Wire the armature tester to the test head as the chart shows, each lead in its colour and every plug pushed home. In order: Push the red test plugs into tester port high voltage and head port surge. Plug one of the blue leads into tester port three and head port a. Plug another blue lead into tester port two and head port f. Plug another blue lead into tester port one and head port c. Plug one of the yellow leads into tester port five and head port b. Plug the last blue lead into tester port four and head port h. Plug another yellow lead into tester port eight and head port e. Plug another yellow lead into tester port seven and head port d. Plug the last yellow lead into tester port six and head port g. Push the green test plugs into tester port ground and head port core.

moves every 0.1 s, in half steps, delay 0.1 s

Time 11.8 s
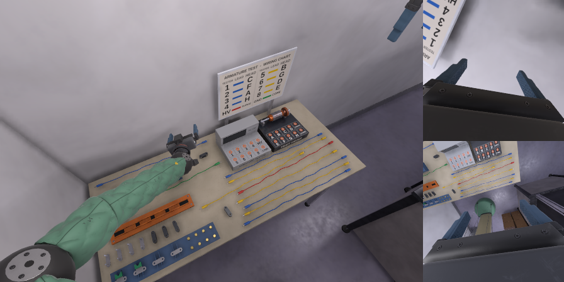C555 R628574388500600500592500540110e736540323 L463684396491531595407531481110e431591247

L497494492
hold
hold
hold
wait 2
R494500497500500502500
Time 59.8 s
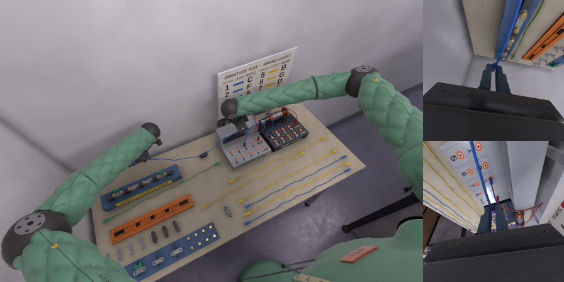C555 R542713417535593513466500594010e650629406 L406711370445580477540501408011e410614269

R607490506495508511500e602490480 L614488511507490487500e522520536
R608488508497510510500 L614488511508488485500e522524534
R608488512497510512500 L616490507508486483500e522522534
R604486514495510513500 L613488503510486481500
R605486520496512515500 L615488503512484479500
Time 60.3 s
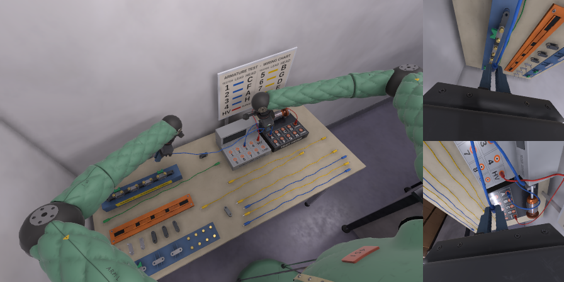C555 R571711420526596508474500597010e681624398 L436708373458588477549501413011e413617275

R601486525496512517500 L615490501512482479500
R600486529496512519500 L615490501514482478500
R599486535496514519500 L617490503516482478500e516534516
R595488540496516521500 L614490507518480478500e518532520
R594486546497518523500 L612490515519478476500e518534518
